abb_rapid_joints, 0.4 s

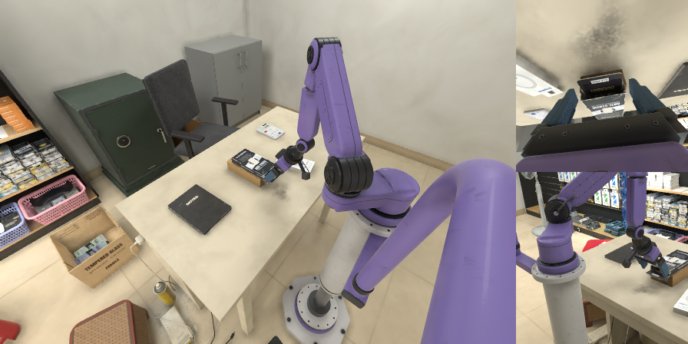R joints -47 90 49 134 -39 -32 -4, 380 -68 84, 50 0 -87, 0 100 0, 94. Camera 32 476 682, 46 -57 -68, -78 -63 0
MoveAbsJ [-47.3,89.8,48.9,134.4,-39.1,-32.2,-4.0], vmax, fine, tool0;
g_MoveTo 94.0;

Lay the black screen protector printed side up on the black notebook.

MoveAbsJ [-47.9,89.6,53.8,131.3,-36.5,-33.7,-6.1], vmax, fine, tool0;
